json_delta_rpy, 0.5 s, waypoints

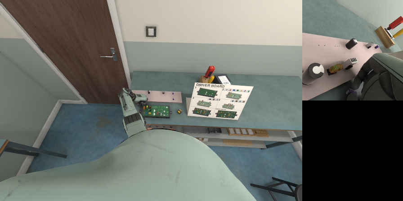R 620 222 3, -12 -13 -98, 69 -73 2, 2, tips 23 41 127, 24 72 129, 8 52 83, -13 49 74. Base. Camera 98 16 936, 52 12 -84, 23 -97 0

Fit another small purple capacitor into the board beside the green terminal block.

{"arm": {"position": {"x": 0.0, "y": 0.1, "z": -0.2}, "grip": 0.06, "thumb": {"thumb_x": -1.0, "thumb_y": -3.2, "thumb_z": 1.4}, "index": {"index_x": -1.0, "index_y": 4.2, "index_z": 2.4}, "middle": {"middle_x": 0.0, "middle_y": 0.0, "middle_z": 5.9}, "ring": {"ring_x": 0.0, "ring_y": 0.0, "ring_z": 5.0}}}
